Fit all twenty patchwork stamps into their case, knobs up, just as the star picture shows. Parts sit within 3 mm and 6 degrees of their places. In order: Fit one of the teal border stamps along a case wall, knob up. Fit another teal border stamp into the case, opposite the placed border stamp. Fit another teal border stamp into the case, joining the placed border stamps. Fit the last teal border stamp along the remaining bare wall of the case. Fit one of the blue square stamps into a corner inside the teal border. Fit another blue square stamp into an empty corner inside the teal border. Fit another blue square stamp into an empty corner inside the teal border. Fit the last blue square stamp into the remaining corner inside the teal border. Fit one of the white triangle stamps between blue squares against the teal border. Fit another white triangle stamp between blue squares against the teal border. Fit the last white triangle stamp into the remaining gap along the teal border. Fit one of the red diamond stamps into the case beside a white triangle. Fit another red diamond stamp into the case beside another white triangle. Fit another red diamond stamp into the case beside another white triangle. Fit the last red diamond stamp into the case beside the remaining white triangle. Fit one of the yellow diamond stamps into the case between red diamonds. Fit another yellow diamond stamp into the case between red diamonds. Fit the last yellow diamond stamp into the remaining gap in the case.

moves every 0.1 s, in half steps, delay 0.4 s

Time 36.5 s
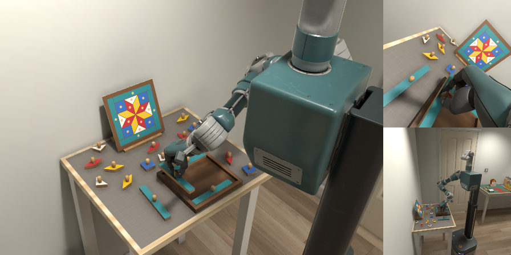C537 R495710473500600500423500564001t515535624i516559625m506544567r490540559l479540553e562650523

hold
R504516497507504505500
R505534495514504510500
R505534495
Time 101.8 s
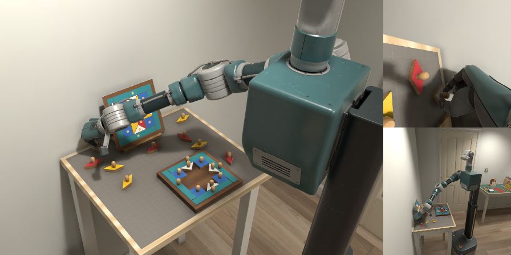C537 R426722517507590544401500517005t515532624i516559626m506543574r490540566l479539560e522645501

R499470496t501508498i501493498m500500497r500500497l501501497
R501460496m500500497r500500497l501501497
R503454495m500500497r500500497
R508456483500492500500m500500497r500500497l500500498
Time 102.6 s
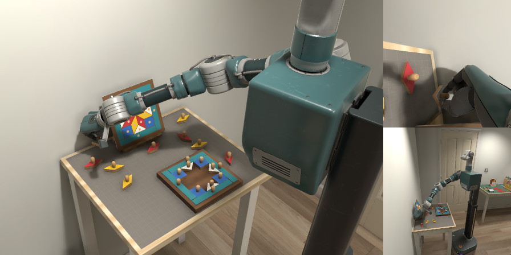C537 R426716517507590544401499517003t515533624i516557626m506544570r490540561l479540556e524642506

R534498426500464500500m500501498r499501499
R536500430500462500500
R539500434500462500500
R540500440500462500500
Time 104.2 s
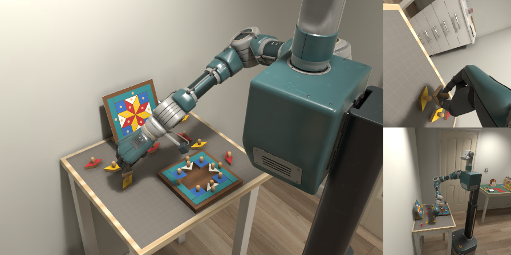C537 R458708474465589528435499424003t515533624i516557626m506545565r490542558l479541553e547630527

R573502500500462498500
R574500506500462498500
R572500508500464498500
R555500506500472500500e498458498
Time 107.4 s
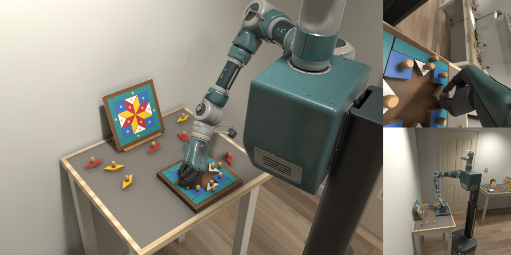C537 R503721474455589493514500401003t515533624i516557626m506545565r490542558l479541553e555612534

hold
Rt501505499i501496499m500499500
Rt500504499m500499501r500500501l500500501
Rm500499502r500500502l500499501
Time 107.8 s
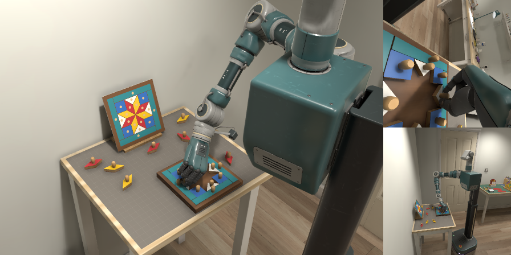C537 R503721474453588492513498401003t515533624i516557625m506545565r490542558l479541553e557614535

hold
R500500498500500502500m500500502l501499501
R499500496499504506500
R500500498497506510500
R502500498497504508500
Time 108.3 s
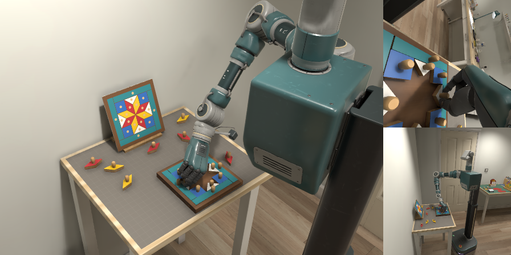C537 R502720474453588492513498401003t515532624i516557626m506544566r490541559l478541554e557614535

R502502498
hold
hold
hold
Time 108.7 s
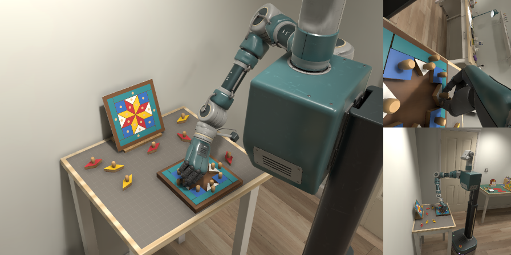C537 R502721474448585493511498401003t515532624i516557626m506544568r490542560l479540554e561616535

Rt501503499i500497499
R500502498t500501500i500499500
Rt500499500i500501500
Rt500499500i500502500
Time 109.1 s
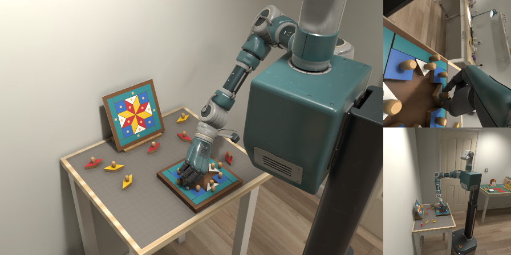C537 R502721474447585492510497401003t515532624i517557626m506544568r490542560l479540554e563618535

Rt500498500i500503500
R500500498t500498500i500503500
R502490498t500495500i499509500m500500501r500500501l500500501
R501478496t500494500i499513500m500499503r500500502l500500502
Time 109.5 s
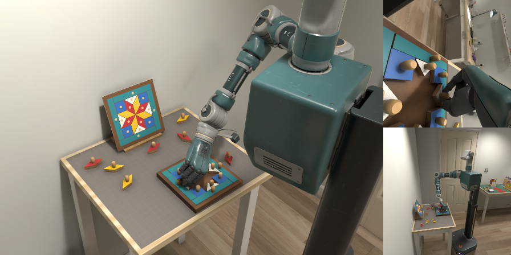C537 R502721474447585492510497401004t515531624i516557626m506544568r490542560l479540554e563618535

R499466496t500497500i499509500m500499504l500499503
R498462500i499503500r500500502
R492468511501506496500m500500502r500500502l501499502
R480480527501512490500m500500502r500500502l501500502
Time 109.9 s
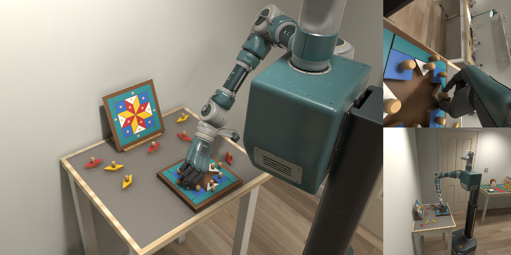C537 R502719474448585492510497401011t515527624i516563625m506544569r490541561l478540555e563617536

R466490545501520482500i500499500r500500502
R456496561501524478500m500501502
R451496566501526476500r500499501l500500501
R451498568499528476500r500499501e464482489
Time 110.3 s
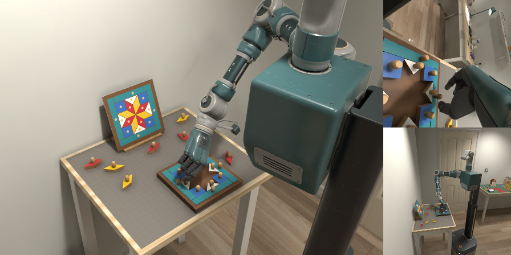C537 R501713476449586494507498400016t515525624i515569625m506543572r490541563l479539558e563610536

R453498567497528476500e475494492
R453498569497528476500e479504493
R451496570497528476500e475510492
R453500567494528475500e473522492
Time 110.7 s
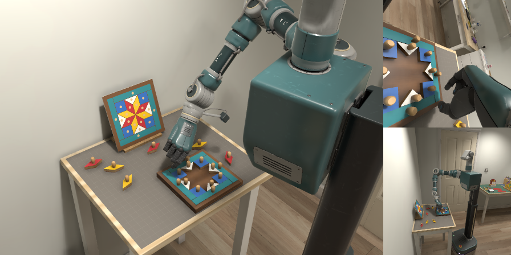C537 R493712488462592501492498400016t515525624i515569625m507544574r490541565l479539559e555603534

R451504570493528477500
R453510567491528479500
R463512554493522483500e480556489
R477512536496514488500e493554493
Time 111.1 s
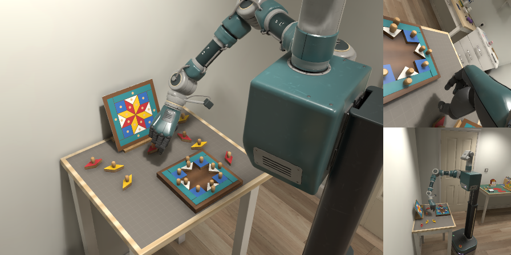C537 R483712503480598505471499404016t515525624i515569625m507544574r490540566l479539560e549603533

R493510521497508494500e497534494
R497502505e497518496
Re504510499
R501498496502500500500
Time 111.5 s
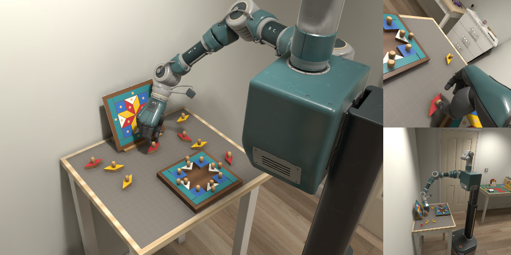C537 R473714519498600501452500412016t515525624i515569625m507544574r490540566l479539560e543611530

hold
R500498498
R500502498t500503500i500497500
R502516498t500505500i500495500
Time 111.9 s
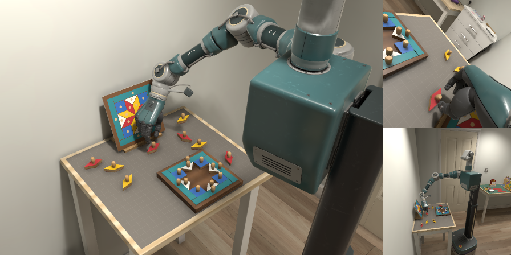C537 R473715520500600499450499414016t515525624i515569625m507544574r490540566l479539560e543615529

R502530498i500495500e501540494
R502534498t500504500i500495500
R504526497t500504500i500495500
R501512496t500504500i500495500
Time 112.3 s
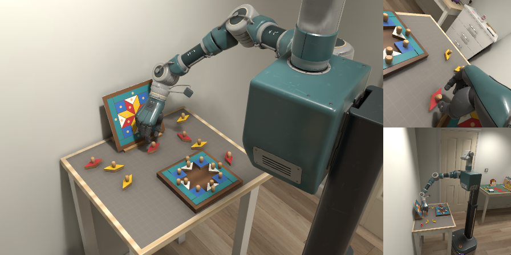C537 R473716520500600500450500413014t515527624i515567625m507544574r490540566l479539560e543615529

Rt500504500i501494500
Rt500504500i501494500
Rt501503499i501496499m500500499l500500499
R500498498t501507498i501493497m500500497r500500497l500500498
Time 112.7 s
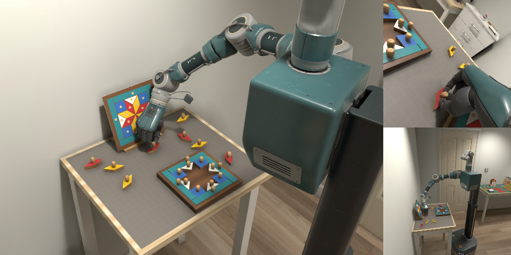C537 R473722520500600500450500413005t515532624i515561626m507544574r490540566l479539560e543622528

R500494498t501507497l501500497
R501482496t500510497i501491497m500500497r500500497
R502470498m500500497r500500497l501501497
R502460498t501509498m500500497
